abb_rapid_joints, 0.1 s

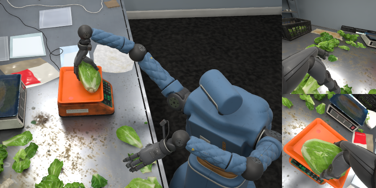R joints 31 121 1 50 113 -109 9, 386 -681 190, -32 40 -86, 63 -58 -51, 83, tips 18 4 125, 29 109 121, 6 100 125, -18 108 120. L joints 134 7 -83 78 88 -56 84, 647 -167 146, -16 -64 -75, -98 17 7, 96, tips 17 13 122, 29 -107 123, 6 -107 124, -18 -107 121. Torso joints 64. Camera 1542 451 1382, -63 -44 -64, -60 80 4
T_ROB_R: MoveAbsJ [31.3,121.2,0.6,50.3,112.6,-109.4,9.3], vmax, fine, tool0;
T_ROB_R: g_MoveTo 83.4;
T_ROB_R: Set_thumb [17.8,4.4,125.1];
T_ROB_R: Set_index [29.4,108.7,120.9];
T_ROB_R: Set_middle [5.6,99.9,125.4];
T_ROB_R: Set_ring [-18.1,108.1,119.6];
T_ROB_L: MoveAbsJ [133.6,6.8,-83.4,78.2,88.3,-56.0,84.3], vmax, fine, tool0;
T_ROB_L: g_MoveTo 96.0;
T_ROB_L: Set_thumb [16.8,12.9,121.8];
T_ROB_L: Set_index [29.1,-106.5,123.2];
T_ROB_L: Set_middle [5.6,-107.3,124.4];
T_ROB_L: Set_ring [-18.0,-107.0,120.9];
Set_torso [64.5];

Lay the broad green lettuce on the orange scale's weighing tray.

T_ROB_R: MoveAbsJ [31.6,121.1,0.4,50.7,112.4,-109.4,9.4], vmax, fine, tool0;
T_ROB_R: g_MoveTo 69.8;
T_ROB_R: Set_thumb [17.8,8.4,125.0];
T_ROB_R: Set_index [30.4,107.7,120.9];
T_ROB_R: Set_middle [5.6,97.9,125.4];
T_ROB_R: Set_ring [-18.4,107.9,119.6];
T_ROB_L: MoveAbsJ [133.7,6.8,-83.4,78.2,88.3,-56.0,84.3], vmax, fine, tool0;
T_ROB_L: Set_thumb [16.6,13.0,122.1];
T_ROB_L: Set_index [28.9,-106.7,123.0];
T_ROB_L: Set_middle [5.6,-107.5,124.4];
T_ROB_L: Set_ring [-17.7,-107.0,120.8];
